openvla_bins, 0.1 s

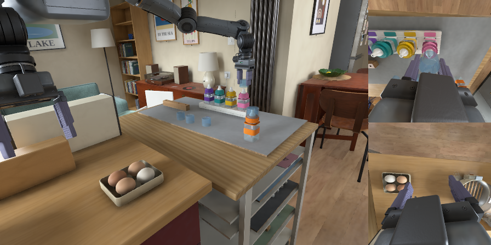R -262 34 391, 30 95 10, -55 26 -79, 94. L 324 -218 1145, 7 93 37, 56 27 -78, 48. Base. Camera 436, -7 -93 -37

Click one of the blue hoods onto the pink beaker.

128 128 128 128 128 128 255 127 135 129 137 131 119 105 128 128 128
